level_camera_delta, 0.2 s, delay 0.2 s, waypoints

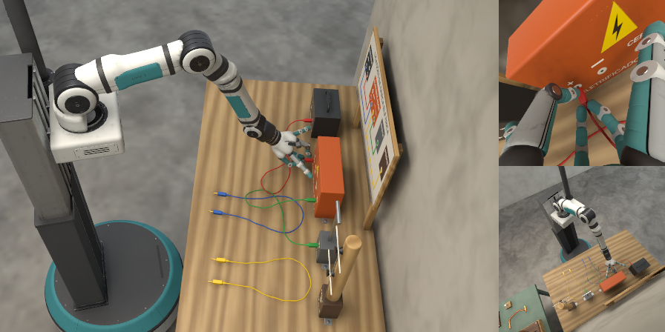R 275 1526 1236, 77 64 -3, -64 77 2, 19, tips 0 -19 146, 112 -37 130, 10 14 145, -10 13 144, -113 -37 129. Base. Camera 1600, 4 79 61, 100 -5 0

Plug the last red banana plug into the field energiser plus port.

R495501501499500502492t500509496i497500503m497496498r503498499l503502503 B499499500
